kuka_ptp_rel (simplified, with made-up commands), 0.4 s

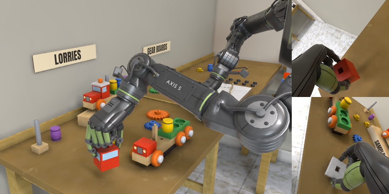R joints 44 71 -87 136 20 -47 52, 314 -187 837, 0 0 -100, 83 55 0, 31, tips 15 14 124, 15 76 126, 6 43 68, -10 40 61, -21 40 54. L joints 50 18 -47 78 10 -94 72, 611 189 890, 1 0 -100, -78 -63 -1, 29, tips 15 -16 124, 15 -76 125, 7 -44 66, -10 -41 58, -22 -41 53. Torso joints 455. Base. Camera 463 780 1244, 8 -94 -34, -100 -8 1

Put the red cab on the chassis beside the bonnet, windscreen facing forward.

R: PTP_REL {A1 10.42, A2 -6.98, A3 2.36, A4 -2.61, A5 16.67, A6 -4.74, A7 -10.77}
R: GRIP(16.2)
R: SET_index({index_x 0.1, index_y -1.3, index_z -0.7})
R: SET_middle({middle_x 0.0, middle_y 0.1, middle_z -3.4})
R: SET_ring({ring_x 0.2, ring_y 0.9, ring_z -2.9})
R: SET_little({little_x -0.7, little_y 1.0, little_z -2.4})
L: PTP_REL {A1 1.70, A2 6.59, A3 0.27, A4 16.30, A5 12.86, A6 0.34, A7 -16.58}
L: GRIP(14.5)
L: SET_middle({middle_x 0.0, middle_y 0.0, middle_z -1.4})
L: SET_ring({ring_x 0.1, ring_y -0.6, ring_z -1.0})
L: SET_little({little_x -0.3, little_y -0.6, little_z -1.2})
